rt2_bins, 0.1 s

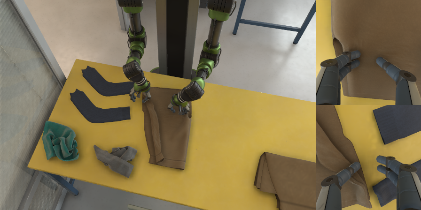R 409 -177 828, 20 -20 -96, -8 -98 19, 35, tips 0 -26 146, 12 26 146, -12 26 146. L 458 53 820, 1 -1 -100, 4 -100 1, 35, tips 0 26 145, 12 -25 146, -12 -26 147. Base. Camera 1232 66 2328, -47 -8 -88, -10 99 -3

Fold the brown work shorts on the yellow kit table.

0 128 128 128 128 128 128 184 128 128 127 128 128 128 128 128 128 128 131 128 128 128 128 176 128 128 128 128 127 128 128 128 128 128 128 128
